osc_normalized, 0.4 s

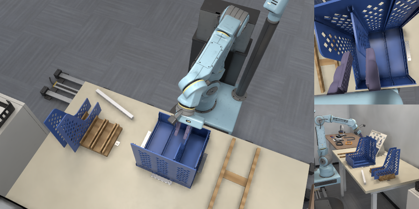R 477 -1 300, 61 0 -79, 0 -100 0, 24. Base. Camera 912 112 1252, -47 -21 -86, -40 92 -1

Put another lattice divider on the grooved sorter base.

[0.012, -0.404, 0.324, 0.006, -0.049, 0.003, 0.33, 0.000, 0.000, 0.000]
